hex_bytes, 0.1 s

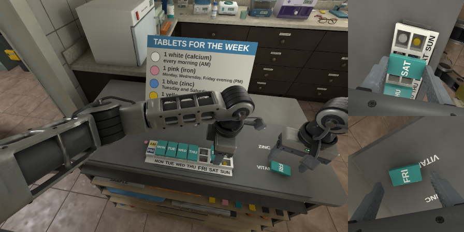R 340 449 226, 0 100 0, -91 0 41, 76. L 135 445 258, 0 100 0, -17 0 -98, 55. Base. Camera 509, 0 73 68, 100 0 0

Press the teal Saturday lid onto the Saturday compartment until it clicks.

8008008008008008004FC80080080080080080097C800800800
